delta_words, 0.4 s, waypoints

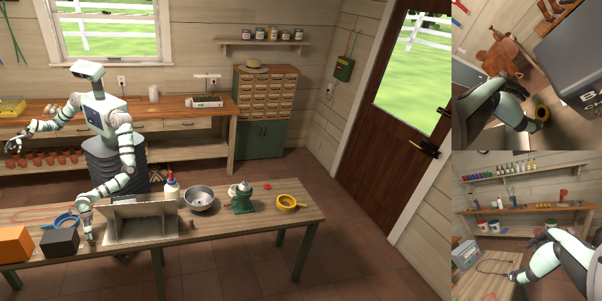R -1238 934 1333, 5 63 -77, -100 0 -6, 37, tips 13 5 105, 13 73 106, 5 37 62. L -678 1219 956, 0 100 0, -48 0 88, 51, tips 13 -8 104, 18 -71 105, 3 -71 105. Base. Camera 1274, 3 54 84, 100 -5 0

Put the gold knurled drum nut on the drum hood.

R right 0 open 1t500500500i500500500m500500500 L right 1 down 42 tipaway 0 close 1t500500500i500500500m500501500 B500500500
